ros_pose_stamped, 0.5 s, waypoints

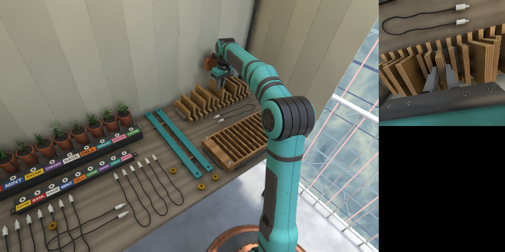R 846 -138 114, 0 0 -100, -23 97 0, 19. Base. Camera -26 397 805, 66 -27 -70, -36 -93 3
pose: {position: {x: 0.8462, y: -0.1377, z: 0.1136}, orientation: {x: -0.116, y: 0.993, z: -0.002, w: 0.000}}
gripper: {position: 0.0191}
base: {forward: 0.0000, left: 0.0000, turn_left: 0.000}

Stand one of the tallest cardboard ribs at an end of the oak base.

pose: {position: {x: 0.8460, y: -0.1383, z: 0.1383}, orientation: {x: -0.116, y: 0.993, z: -0.001, w: -0.001}}
gripper: {position: 0.0105}
base: {forward: 0.0000, left: 0.0001, turn_left: 0.000}
